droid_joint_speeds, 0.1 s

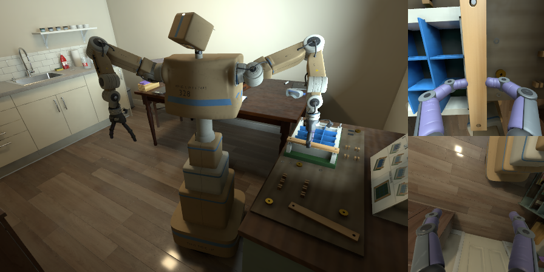R joints -38 136 19 129 -46 10 67, 295 -367 148, 0 0 -100, 0 100 0, 126, tips 0 -74 146, 0 74 147. L joints 45 124 -83 125 -48 -3 -101, 90 584 102, 2 9 -100, 97 -25 0, 28, tips 0 24 130, 0 -21 130. Torso joints 519. Base. Camera 1126 393 713, -82 -29 -49, -30 95 -6

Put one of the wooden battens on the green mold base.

[0.00, 0.00, 0.00, 0.00, 0.00, 0.00, 0.00, 0.00, 0.000, 0.000, 0.000, 0.000, 0.000, 0.000, 0.03, -0.10, -0.25, 0.03, 0.20, -0.32, -0.01, 0.90, 0.000, 0.000, 0.000, 0.000, 0.000, 0.000, 0.000, 0.000, 0.000, 0.00]
